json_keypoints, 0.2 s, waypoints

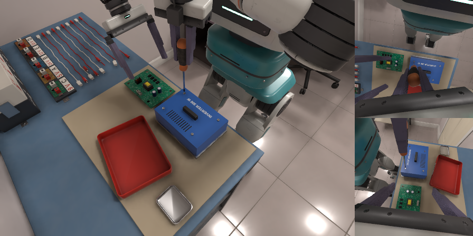R 352 -169 172, 0 50 -87, 100 0 -1, 128. L 298 -51 237, 0 -1 -100, -32 95 -1, 29. Base. Camera 615 302 614, -35 -45 -82, -74 67 -5
{"right": {"points": [353.0, -228.8, 275.9, 278.4, -169.3, 172.1, 426.4, -169.4, 171.3]}, "left": {"points": [298.2, -49.7, 356.8, 290.3, -28.1, 236.5, 305.7, -74.4, 237.1]}, "base": [0.0, 0.0, 0.000]}

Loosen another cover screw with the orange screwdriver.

{"right": {"points": [352.9, -228.7, 276.0, 278.5, -169.2, 172.2, 426.5, -169.3, 171.4]}, "left": {"points": [298.3, -50.0, 356.3, 299.6, -41.2, 236.2, 296.6, -61.0, 236.4]}, "base": [-0.2, 0.0, 0.000]}
